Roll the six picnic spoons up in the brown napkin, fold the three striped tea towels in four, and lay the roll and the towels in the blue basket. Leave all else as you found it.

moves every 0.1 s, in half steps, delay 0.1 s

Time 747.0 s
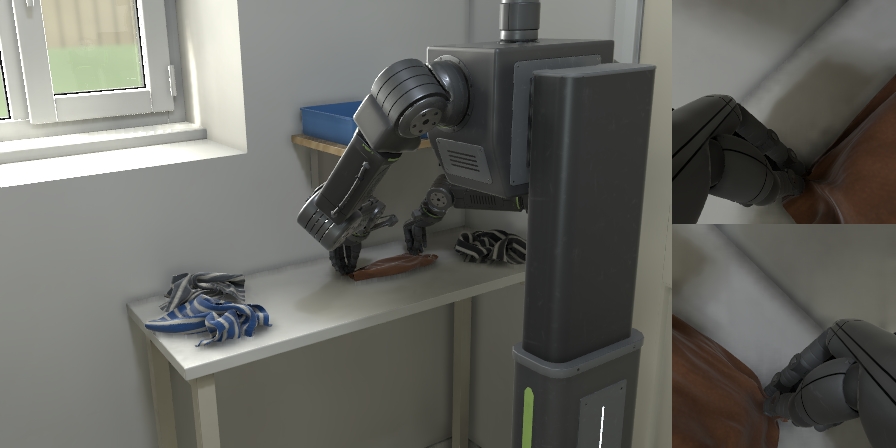C517 R549651692499600500447500585000t513535605i518543606m503540606r489538602l476540592e625596633 L507651663501600500553500415000t512467605i518457606m504463604r490462602l477460591e497592571

R500502500 Lm501509495
hold
hold
Lt507461476
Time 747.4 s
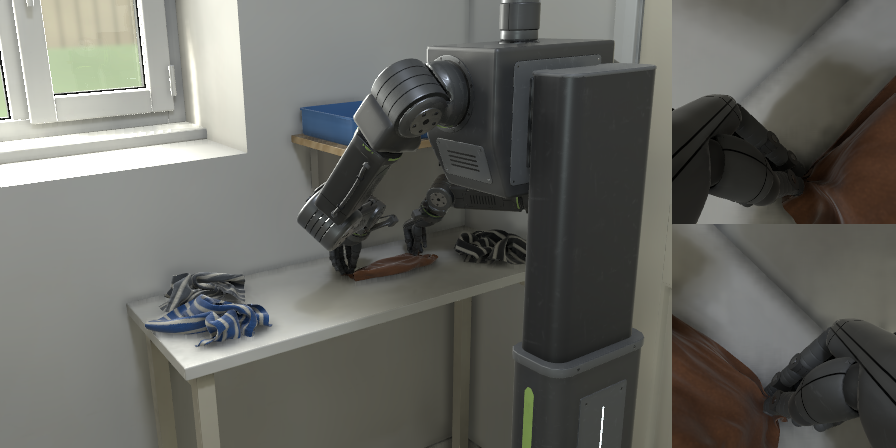C517 R549651692499600500447500585000t513535605i518543606m503540606r489538602l476540592e625596633 L507651663501600500553500415000t511467605i518459605m503463604r490462602l477460591e497592571

R500498497504500502500 L500498497503498503500t506467478i497519489
R502488496508500503500 L503486497508498506500t506471481
R504480493511500506500 L503478494513500507500
R505474490513500507500 L506474492515500508500m502509494
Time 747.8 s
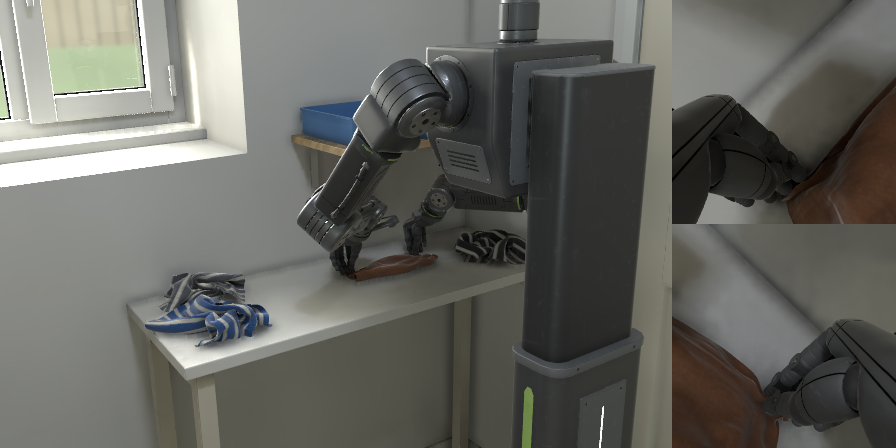C517 R549650692498600502447497585000t513536605i518543606m503540606r489538602l476540592e626597632 L507650663499600503553503416000t511454601i518462604m503463605r490462602l477460591e497592570

R507472487515500508500 L506472489515500508500
R506472486515500508500 L507474487514500509500i497516491
R508474485514500509500 L506476486513500507500
R508476485514500509500 L505476487513500507500t506476483
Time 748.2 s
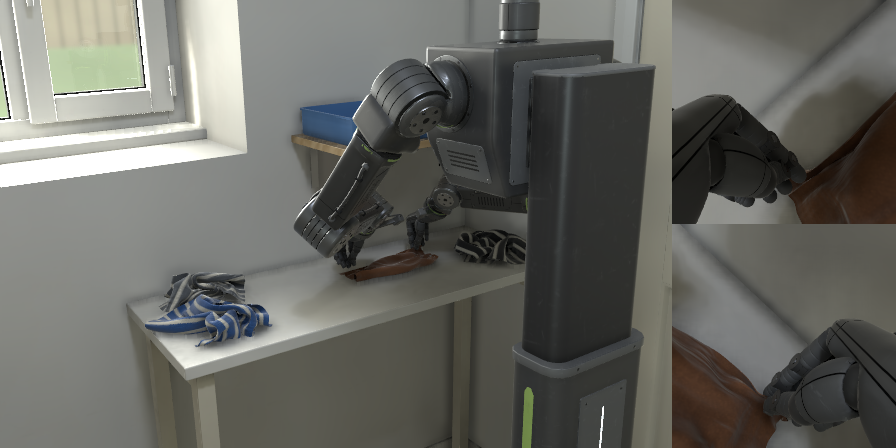C517 R550645690494599511447488584000t513536605i518543606m503540606r489538602l476540592e630598630 L508646661494599511553513416000t511453600i518462604m503463605r490462602l477460591e496594566

R509476483514500509500 L507478487513500507500t501511505i500496501m500496501r500496500l500496500
R510476482513500507500 L509478486514500509500i500496500
R510476482513500507500 L509478483513500507500
R512478481511500506500 L509480483511500506500t500507503i500500499m500498500
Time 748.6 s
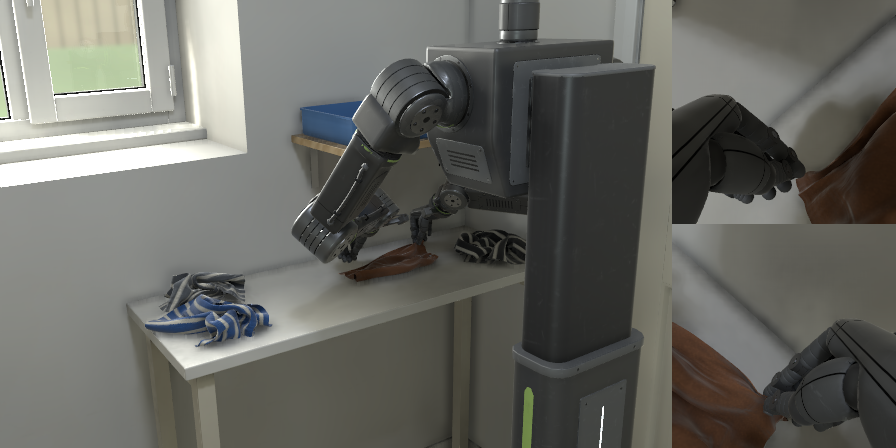C517 R551641688489598518448479583000t513536605i518543606m503540606r489538602l476540592e635599626 L509642660490598519552521417000t511455602i518458605m503460606r490459602l477457591e495595563

R510480479508500506500 L510482482510500505500i501500500
R512482478508500506500 L510484482508500506500t499510503i501499501
R512484478508500506500 L510484479508500506500
R513486476508500503500 L510486479508500506500t498510502i501499500
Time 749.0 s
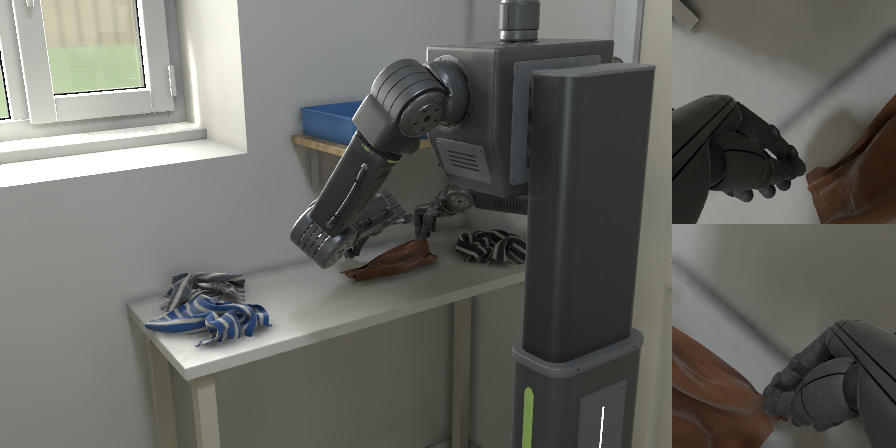C517 R553638685485596524449472582000t513536605i518543606m503540606r489538602l476540592e639600623 L511638657486596524551528419000t512455603i520458605m503459606r490458602l477456591e494596559

R513484476508500503500 L510486479507500504500i501499500
R513484476507500504500 L512486481507500504500t498507501i501499500e495502489
R512488481507500504500 L510488485507500504500t498506501i501499501
L506492489i501500501
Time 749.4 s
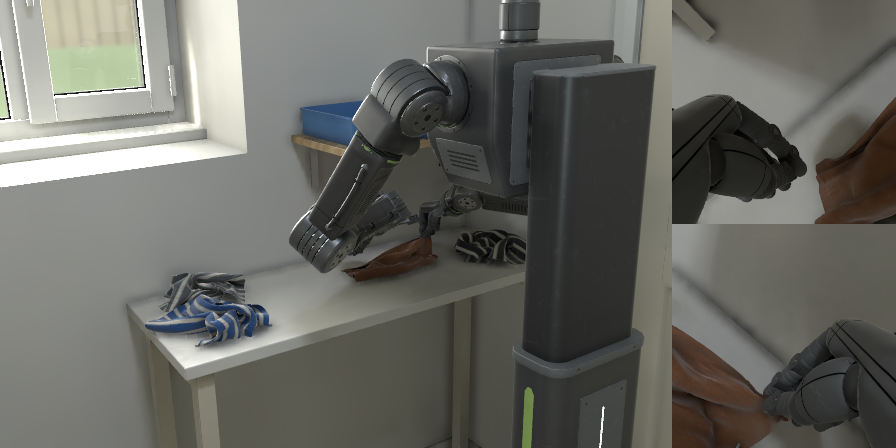C517 R555635681483594528450467580000t513536605i518543606m503540606r489538602l476540592e643600619 L513636654484594529550533420000t512456602i520459604m503459605r490458602l477456591e494597556

Lt497505501m500500499
R500498497
hold
hold
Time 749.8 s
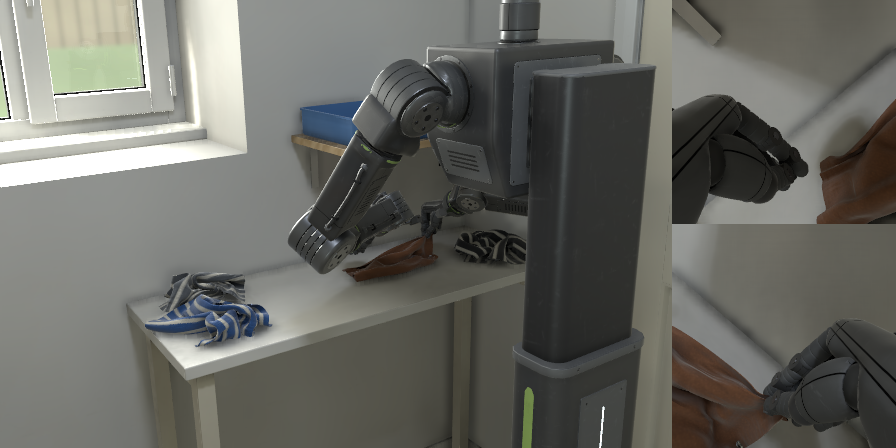C517 R556635680482594529450466580000t513536605i518543606m503540606r489538602l476540592e644601617 L513635653483594530550535421000t512456601i521459605m503459605r490458602l477456591e494597555

L497504511493500493500t497505502i501498501m500499501r500499500l500499500
L491510525486500488500t497508502i501496501m500498501r500498500l500498500
L486514535481502485500t497517503i501490501m500492501r500491500l500492501
L486514538481502485500t497512503i501493501m500496501r500498500l500498500
